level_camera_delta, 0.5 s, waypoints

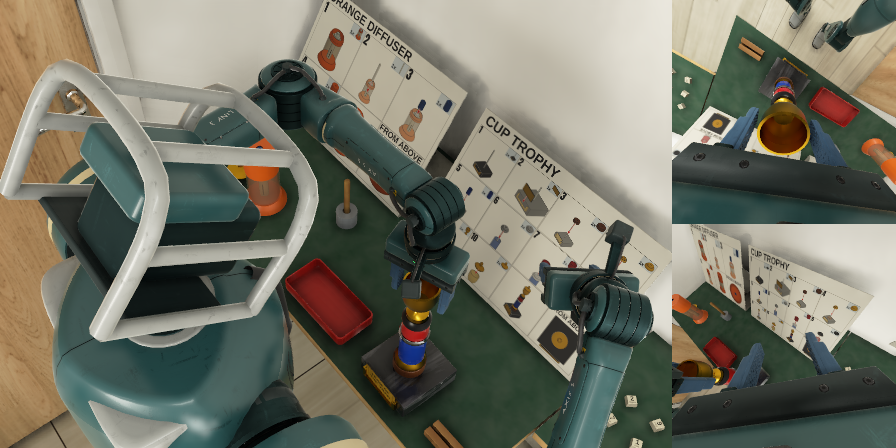R 330 906 599, 4 68 73, 100 0 -5, 59. L 127 983 613, 0 100 0, -83 0 55, 68. Base. Camera 2021, 0 80 60, 100 0 0

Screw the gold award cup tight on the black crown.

R500500500 L502500500500374500500 B500500500
